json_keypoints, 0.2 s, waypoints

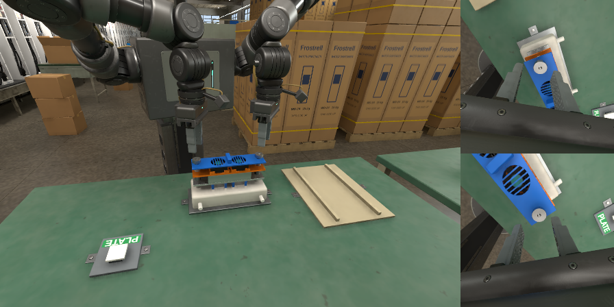R 404 -103 203, 0 0 -100, 77 -64 0, 42. L 467 89 206, 0 1 -100, 61 -80 0, 42. Base. Camera 919 -282 472, -76 43 -48, 48 88 2
{"right": {"points": [404.1, -102.8, 323.0, 380.3, -83.4, 203.0, 427.8, -122.7, 203.0]}, "left": {"points": [467.2, 87.9, 326.2, 486.2, 63.9, 206.1, 448.6, 113.2, 206.3]}, "base": [0.0, 0.0, 0.000]}

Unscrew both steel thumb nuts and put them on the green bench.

{"right": {"points": [405.8, -102.2, 322.4, 388.2, -77.0, 202.4, 423.1, -127.8, 202.4]}, "left": {"points": [462.9, 78.9, 322.0, 475.0, 50.2, 202.1, 451.1, 107.5, 202.0]}}
